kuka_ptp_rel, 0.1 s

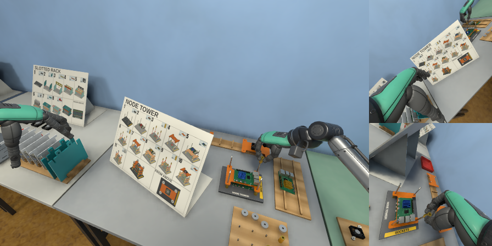R joints 34 38 -24 84 65 -65 -31, 566 -236 130, 5 4 -100, 72 69 7, 3, tips 16 37 125, 23 54 125, 7 57 125, -10 42 58, -22 41 52. L joints 54 109 -50 122 110 -50 -14, 383 372 313, 0 0 -100, -88 48 0, 96, tips 15 12 123, 21 -106 124, 4 -106 125, -13 -107 122, -28 -104 102. Torso joints 339. Base. Head 5 34. Camera 107 8 611, 80 7 -59, 9 -100 0

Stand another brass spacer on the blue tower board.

R: PTP_REL {A1 -0.24, A2 -0.20, A3 -0.10, A4 -0.46, A5 -0.06, A6 0.48, A7 -0.42}
R: GRIP(0.0)
